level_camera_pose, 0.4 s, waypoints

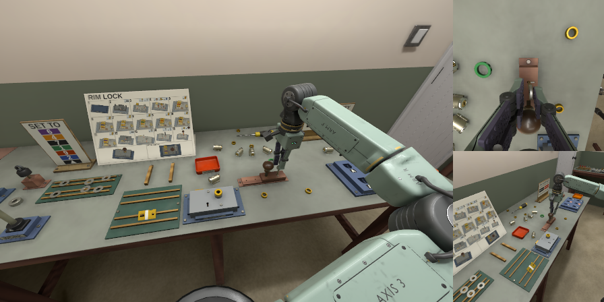R 200 405 447, 0 100 0, 15 0 -99, 14. Base. Camera 489, 0 61 79, 100 0 0
R550601362500600500515500401014 B500500500

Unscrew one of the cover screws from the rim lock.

R535593357500600500491500400014
